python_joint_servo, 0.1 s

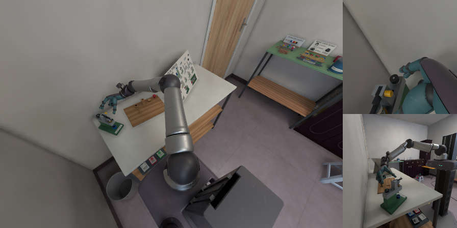R joints 33 76 45 60 27 54 -40, 673 94 157, -36 76 -54, 90 43 0, 92, tips 16 -8 124, 22 102 125, 6 97 126, -10 40 66, -21 39 59. Torso joints 728. Base. Camera 0 105 806, 46 -39 -80, -65 -76 0
arm.servo_j([0.568, 1.332, 0.783, 1.055, 0.463, 0.950, -0.691])
arm.gripper.move(0.092)
arm.move_thumb(0.016, -0.008, 0.124)
arm.move_index(0.022, 0.102, 0.125)
arm.move_middle(0.006, 0.097, 0.126)
arm.move_ring(-0.010, 0.040, 0.066)
arm.move_little(-0.021, 0.039, 0.059)
torso.move(0.728)
base.move(0.000, 0.000, 0.000)

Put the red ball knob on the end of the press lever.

arm.gripper.move(0.096)
arm.move_thumb(0.016, -0.012, 0.123)
arm.move_index(0.023, 0.106, 0.125)
arm.move_middle(0.007, 0.107, 0.125)
